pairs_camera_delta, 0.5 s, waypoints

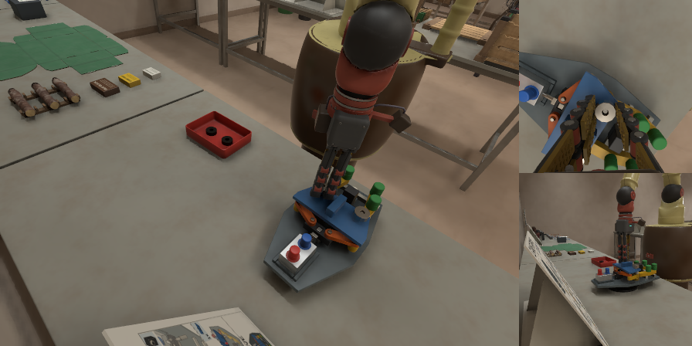R 129 20 549, -8 71 70, 17 -68 71, 28. Base. Camera 504, 8 -71 -70

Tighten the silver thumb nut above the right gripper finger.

position x=+1 y=-2 z=+0 rotation rx=-5.1 ry=+45.3 rz=+44.5 grip=-11 | base forward=+0 left=+0 turn_left=+0.0
